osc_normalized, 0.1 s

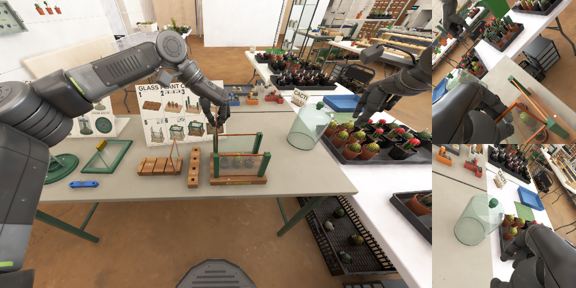R 460 -420 300, 0 0 -100, 88 -48 0, 16, tips 15 25 124, 15 69 126, 6 43 74, -10 40 66, -22 39 60. L 487 -7 265, 2 -5 -100, 16 99 -5, 0, tips 15 -41 125, 21 -56 125, 4 -54 125, -13 -51 122, -28 -52 110. Base. Head -1 40. Camera 110 -3 536, 72 -1 -69, -1 -100 0

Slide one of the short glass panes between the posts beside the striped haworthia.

[0.000, 0.000, 0.000, 0.000, 0.000, 0.000, 0.67, 0.000, 0.000, 0.000, 0.000, 0.000, 0.000, 0.000, 0.000, 0.000, 0.000, 0.000, 0.000, 0.000, 0.000, 0.000, 0.000, 0.000, -0.062, 0.000, 0.000, 0.000, 1.00, 0.000, 0.000, 0.000, 0.000, 0.000, 0.000, 0.000, 0.000, 0.000, 0.000, 0.000, 0.000, 0.000, 0.000, 0.000, 0.000, 0.000, 0.000, 0.000, 0.000]
